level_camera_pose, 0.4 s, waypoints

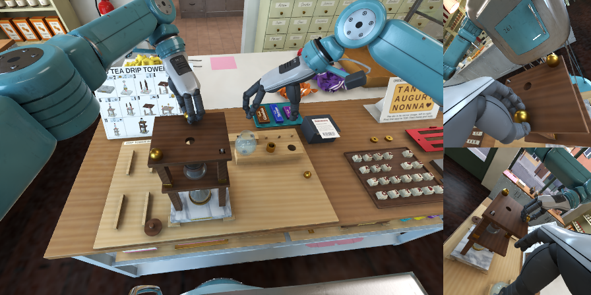R 118 316 360, 0 100 0, -99 0 16, 90, tips 15 -7 124, 23 96 127, 7 100 125. L -82 333 379, 2 100 -2, -63 3 78, 20, tips 15 -30 124, 24 -65 125, 6 -64 125. Base. Camera 1438, 0 78 63, 100 0 0
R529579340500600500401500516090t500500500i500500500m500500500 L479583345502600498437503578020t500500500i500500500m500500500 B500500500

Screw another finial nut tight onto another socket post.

R529579340500600500401500517090t500501500i501504498 L479583345502600499415502552024t500503500i500498500m500498500
